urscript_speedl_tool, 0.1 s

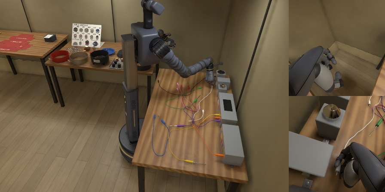R 625 1149 1706, 40 89 21, -28 34 -90, 0, tips 2 43 102, 21 42 104, 7 46 62, -10 43 55, -22 42 50. L 279 1008 2146, 23 94 -25, -72 0 -69, 12, tips 17 -27 107, 17 -66 108, 6 -44 74, -10 -40 66, -21 -39 60. Base. Camera 2032, -1 60 80, 100 1 0

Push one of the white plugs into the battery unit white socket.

speedl(in_tool([-0.175, 0.020, -0.075, -0.63, 0.07, -0.02]), a=5) # right
rq_move(254) # right
set_thumb([-0.002, -0.021, 0.008]) # right
set_index([-0.004, 0.014, 0.010]) # right
set_middle([0.000, -0.007, 0.028]) # right
set_ring([0.001, -0.011, 0.026]) # right
set_little([0.003, -0.011, 0.020]) # right
speedl(in_tool([0.000, 0.000, 0.000, 0.00, 0.00, 0.00]), a=5) # left
rq_move(222) # left
set_thumb([0.000, 0.000, 0.000]) # left
set_index([0.000, 0.000, 0.000]) # left
set_middle([0.000, 0.000, 0.000]) # left
set_ring([0.000, 0.000, 0.000]) # left
set_little([0.000, 0.000, 0.000]) # left
set_base([0.000, 0.000, 0.00])
